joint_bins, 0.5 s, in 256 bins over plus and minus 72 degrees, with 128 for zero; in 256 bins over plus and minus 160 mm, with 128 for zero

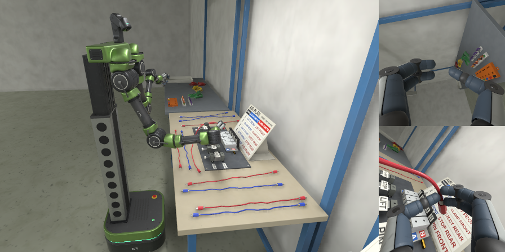R joints 17 19 83 72 -104 -35, 647 -146 238, 55 82 15, 51 -47 72, 2, tips 0 -11 129, 12 6 131, -12 9 130. L joints 75 12 133 17 -101 -34, 333 698 374, 79 61 -10, -23 15 -96, 23, tips 0 21 130, 12 -19 130, -12 -19 130. Torso joints 660. Base. Camera 295 -1428 804, 10 91 -40, 99 -11 0

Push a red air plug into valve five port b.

119 132 114 139 151 153 1 128 128 128 128 128 128 128 128 128 128 128 128 128 128 128 46 128 128 128 128 128 128 128 128 128 128 128 128 128
